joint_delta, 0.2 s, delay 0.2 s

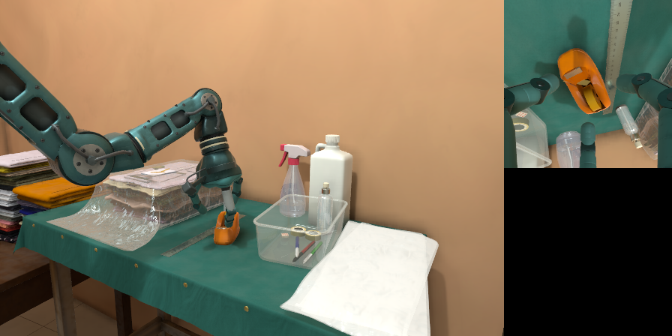R joints 15 32 83 -23 -110 -78, 570 -128 80, 34 20 -92, 47 81 35, 70, tips 0 -44 153, 37 22 153, -37 21 153. Torso joints 628. Camera -76 -643 351, 81 54 -21, 55 -83 0

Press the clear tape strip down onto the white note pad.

R462412567396550545501t500500500i500501500m500501500
